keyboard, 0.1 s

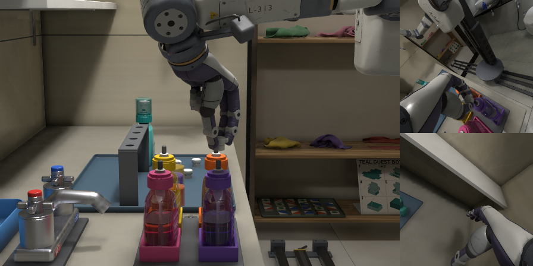R -28 -16 1771, 0 100 0, -99 0 17, 96, tips 15 -12 123, 21 106 124, 4 106 125, -13 107 122, -28 104 102. L 27 188 923, 2 100 4, -51 4 -86, 13, tips 16 -33 124, 25 -61 125, 7 -62 125, -10 -43 56, -22 -42 51. Base. Camera 377, 0 19 98, 100 0 0

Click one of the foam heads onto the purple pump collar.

L> x13
